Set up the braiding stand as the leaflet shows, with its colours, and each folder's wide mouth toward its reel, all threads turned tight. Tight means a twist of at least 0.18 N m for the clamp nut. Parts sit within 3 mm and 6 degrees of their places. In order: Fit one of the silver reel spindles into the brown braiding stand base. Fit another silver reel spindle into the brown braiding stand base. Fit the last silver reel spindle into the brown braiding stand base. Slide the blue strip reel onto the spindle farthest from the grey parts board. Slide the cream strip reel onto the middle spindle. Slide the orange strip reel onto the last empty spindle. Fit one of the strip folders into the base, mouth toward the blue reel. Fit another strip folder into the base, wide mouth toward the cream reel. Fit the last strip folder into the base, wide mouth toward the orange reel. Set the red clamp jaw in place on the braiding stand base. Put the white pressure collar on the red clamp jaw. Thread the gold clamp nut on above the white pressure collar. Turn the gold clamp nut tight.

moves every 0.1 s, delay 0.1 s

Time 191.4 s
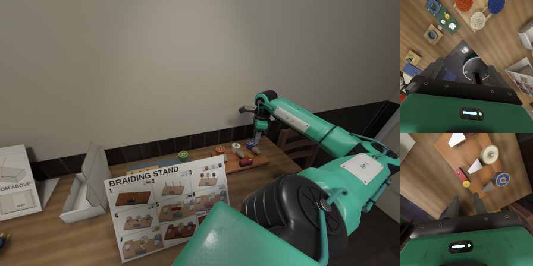C535 R570623405500600500518500598036e620583328 L336581245500600500560500580110e366539157 E447535

hold
hold
hold
hold
hold
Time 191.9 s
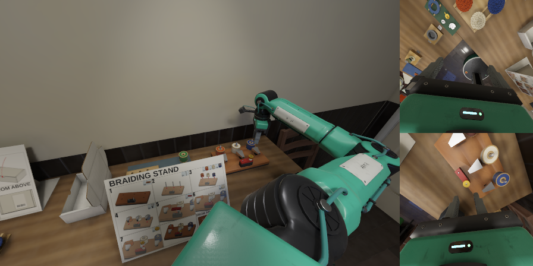C535 R570623405500600500518500598036e620583328 L336581245500600500560500580110e366539157 E447535

hold
hold
hold
hold
hold
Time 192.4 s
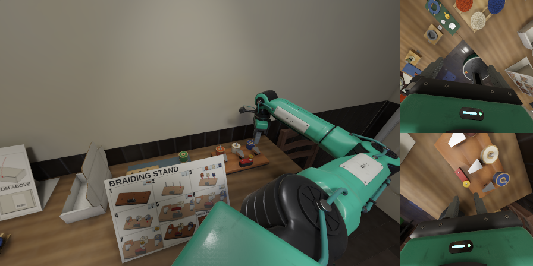C535 R570623405500600500518500598036e620583328 L336581245500600500560500580110e366539157 E447535

done
